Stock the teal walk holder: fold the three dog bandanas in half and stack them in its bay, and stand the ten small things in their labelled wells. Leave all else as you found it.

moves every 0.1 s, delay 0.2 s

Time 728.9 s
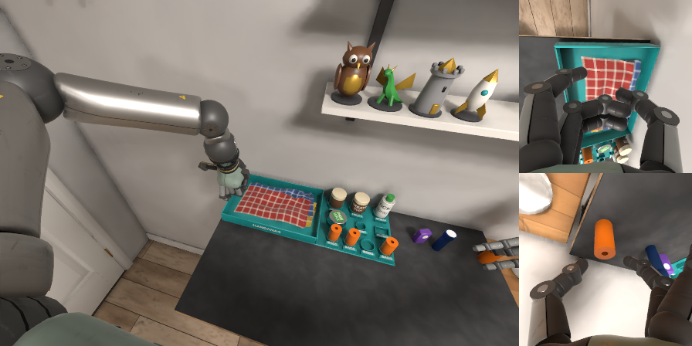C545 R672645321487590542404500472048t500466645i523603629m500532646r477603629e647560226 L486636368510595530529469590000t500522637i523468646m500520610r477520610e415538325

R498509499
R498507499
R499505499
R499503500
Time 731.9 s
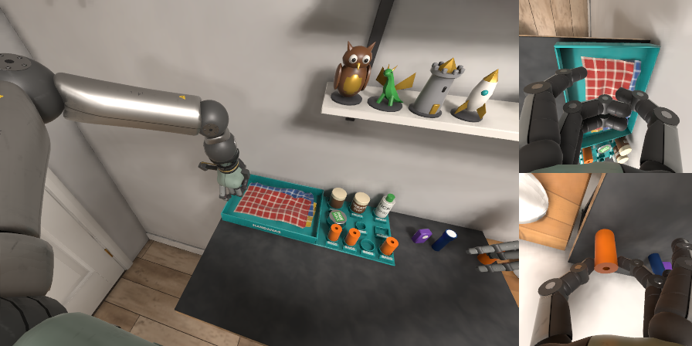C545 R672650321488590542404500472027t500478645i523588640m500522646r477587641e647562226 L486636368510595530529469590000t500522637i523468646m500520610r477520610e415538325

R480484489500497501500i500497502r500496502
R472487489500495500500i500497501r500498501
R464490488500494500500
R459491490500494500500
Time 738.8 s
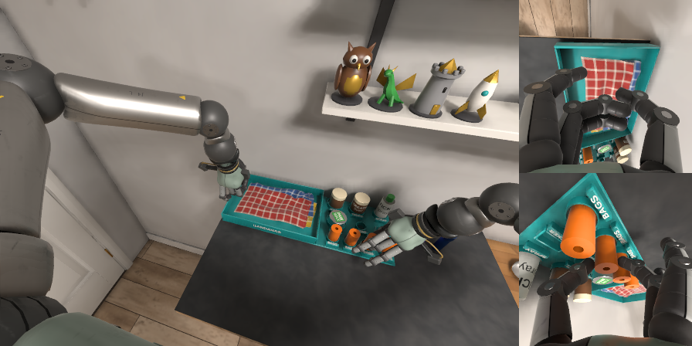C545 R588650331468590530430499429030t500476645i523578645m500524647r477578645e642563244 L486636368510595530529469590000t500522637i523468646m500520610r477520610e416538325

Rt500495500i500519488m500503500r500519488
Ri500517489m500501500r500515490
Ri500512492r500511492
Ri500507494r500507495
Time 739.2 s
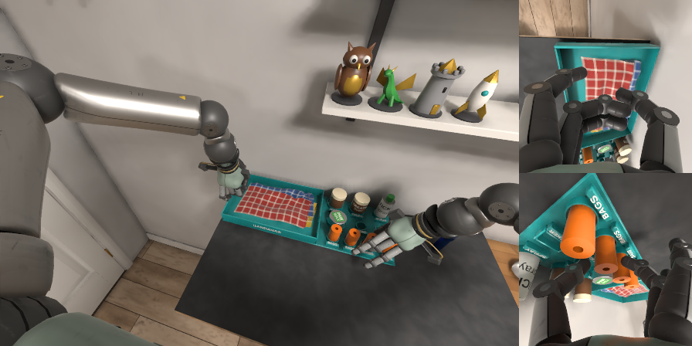C545 R588650331468590530430499429042t500470645i523589639m500529647r477589639e642563244 L486636368510595530529469590000t500522637i523468646m500520610r477520610e416538325

Rr500505496
Ri500503497r500503497
hold
Ri500504496
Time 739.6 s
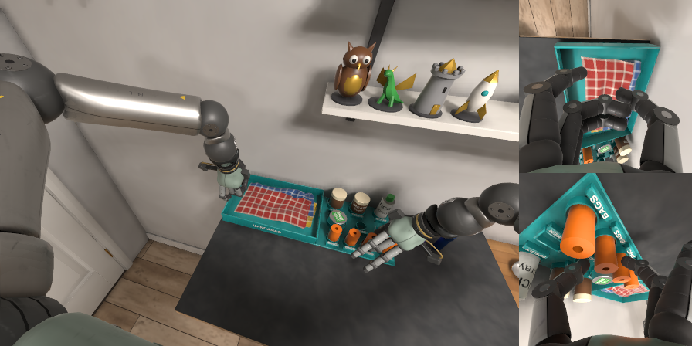C545 R588650331468590530430499429042t500469645i523599632m500529647r477601631e642563244 L486636368510595530529469590000t500522637i523468646m500520610r477520610e416538325

hold
R499494499i500504496
R499487498i500504496
R500481498501501499500i500504496
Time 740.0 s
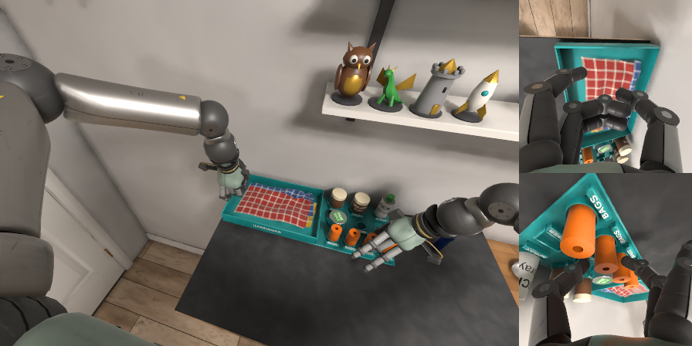C545 R588650331468590530430499429042t500469645i523598633m500529647r477602629e642563244 L486636368510595530529469590000t500522637i523468646m500520610r477520610e416538325

R501477498
R507477498501506500500
R517479497501512500500
R528483495500514500500i500504496
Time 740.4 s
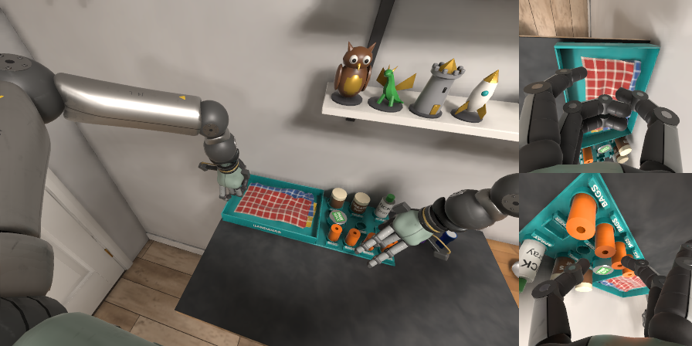C545 R589641331470590532428501430042t500469645i523598633m500529647r477602629e642561242 L486636368510595530529469590000t500522637i523468646m500520610r477520610e416538325

R536486494500515501500
R537491495501515501500
R536495497501515500500
R535496498500515500500i500504496
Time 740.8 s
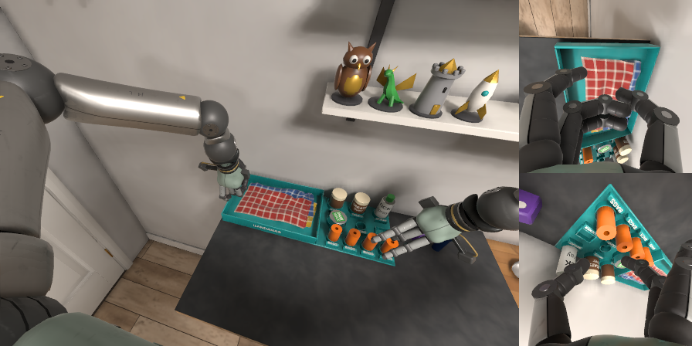C545 R602635329477589539415500448042t500469645i523598633m500529647r477602629e645558234 L486636368510595530529469590000t500522637i523468646m500520610r477520610e416538325

R536496499500515500500e502496491 Le502501501
R537497500500515499500
R536497501500515499500
R535498501500515500500i500504496
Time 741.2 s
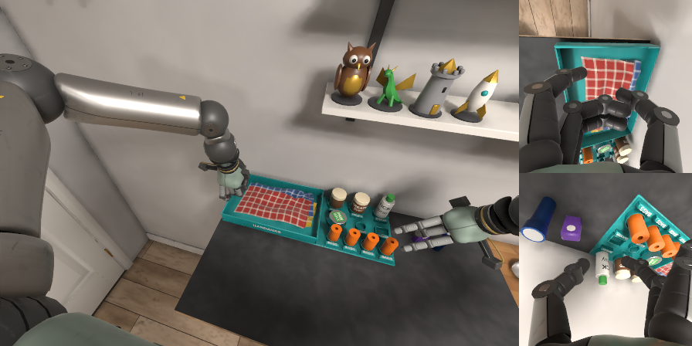C545 R619633329486589543405500469042t500469645i523598633m500529647r477602629e647558227 L486636368510595530529469590000t500522637i523468646m500520610r477520610e415538325

R534499502500515500500
R529503502500512499500
R523507501500509499500
R517509501500507500500i500504496
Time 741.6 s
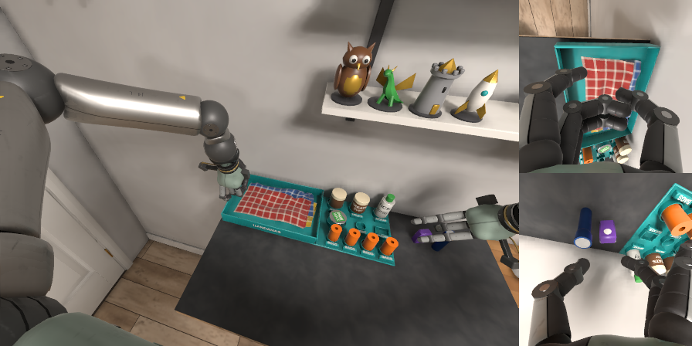C545 R634633330496589545400500490042t500469645i523597634m500529647r477602629e647558224 L486636368510595530529469590000t500522637i523468646m500520610r477520610e415538325

R511509501500505500500
R505506500
hold
Ri500504497
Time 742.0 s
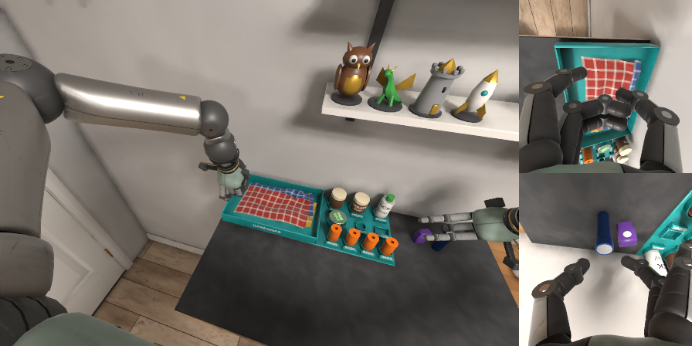C545 R642637331500589545400500500042t500469645i523597634m500529647r477602629e647559225 L486636368510595530529469590000t500522637i523468646m500520610r477520610e415538325

hold
hold
Ri500504496
hold
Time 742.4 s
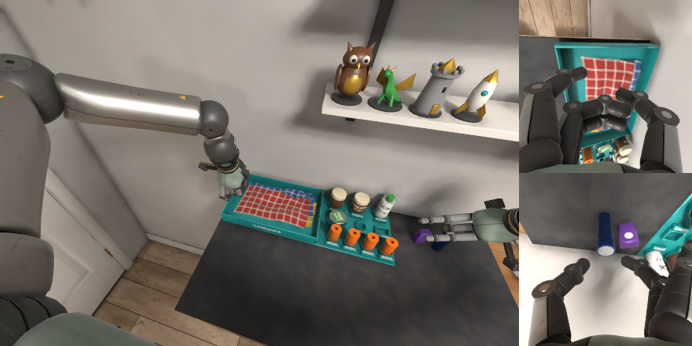C545 R642638331500589545400500500042t500469645i523599632m500529647r477602629e647559225 L486636368510595530529469590000t500522637i523468646m500520610r477520610e415538325

R498498500i500504497
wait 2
Ri500501499
hold
R499500499
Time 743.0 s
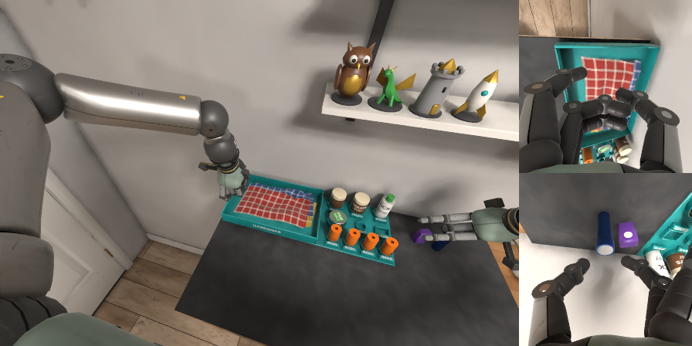C545 R641638331500589545400500500042t500469645i523603629m500529647r477602629e647559225 L486636368510595530529469590000t500522637i523468646m500520610r477520610e415538325

R499502499
R499504499
R499507499
R499509499
R499510499
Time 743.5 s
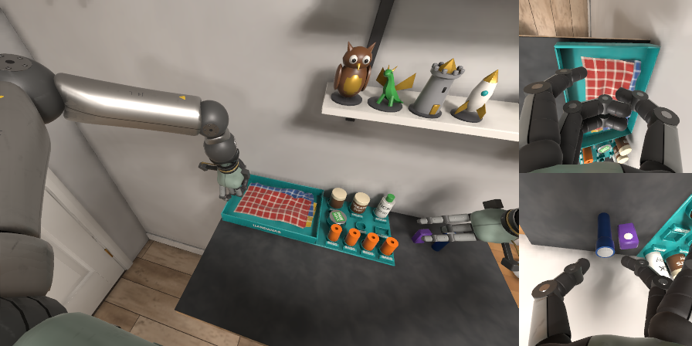C545 R641639331500589545400500500042t500469645i523602629m500529647r477602629e647560225 L486636368510595530529469590000t500522637i523468646m500520610r477520610e415538325

R499510499
R499507499
R500503499
hold
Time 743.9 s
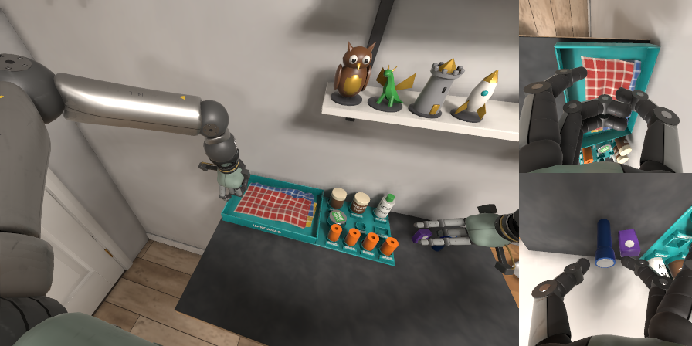C545 R641643331500589545400500500042t500469645i523602629m500529647r477602629e647561226 L486636368510595530529469590000t500522637i523468646m500520610r477520610e415538325

R499499499
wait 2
Rt500503500m500497500
Rt500505500m500495500
Rm500495500
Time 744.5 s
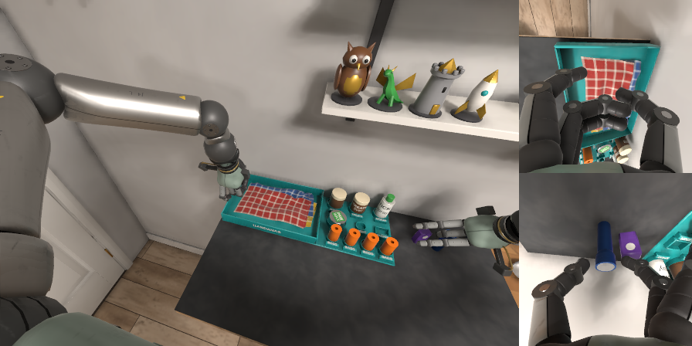C545 R641645331500589545400500500042t500469645i523602629m500529647r477602629e647562226 L486636368510595530529469590000t500522637i523468646m500520610r477520610e415538325

Rt500505500m500495500
Rt500505500m500495500
Rt500505500m500495500
Rt500505500m500495500
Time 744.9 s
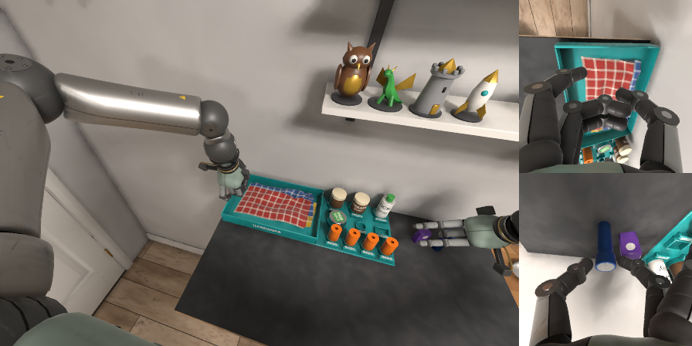C545 R641645331500589545400500500032t500474645i523602629m500524647r477602629e647562226 L486636368510595530529469590000t500522637i523468646m500520610r477520610e415538325

Rt500505500m500495500
Rt500502500m500496499
Rt500504498i500497503m500491497r500499502
Rt500508497i500494505m500487495r500496504
Ri500494505m500487495r500494505
Rt500509497i500494505m500487495r500494505
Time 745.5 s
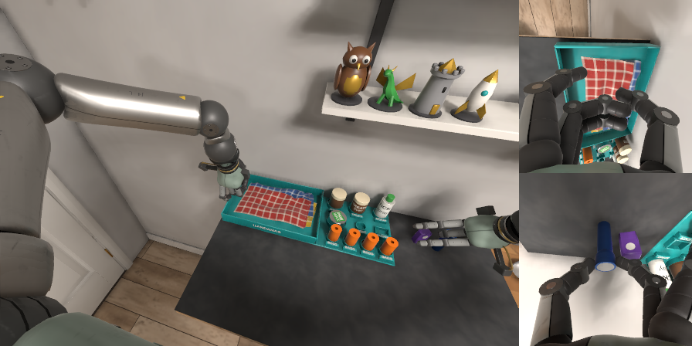C545 R641645331500589545400500500025t500477645i523602630m500520647r477602629e647562226 L486636368510595530529469590000t500522637i523468646m500520610r477520610e415538325

Ri500494505r500494505
Ri500494505r500494505
Ri500494504m500487496r500493505
Ri500496503r500493505
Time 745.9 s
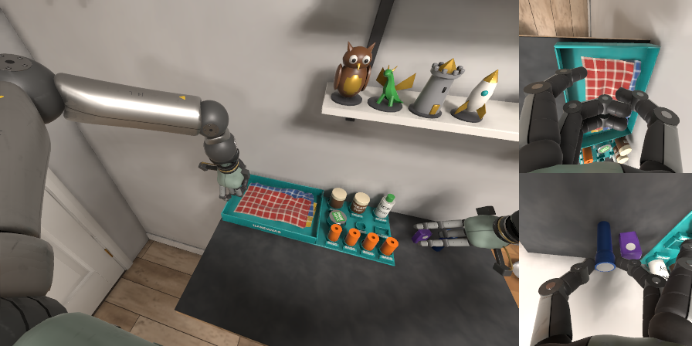C545 R641645331500589545400500500023t500478645i523596635m500519646r477597634e647562226 L486636368510595530529469590000t500522637i523468646m500520610r477520610e415538325

R499497499
R499491499i500497502r500495503
R498486498501501500500i500499501r500498501
R498482496
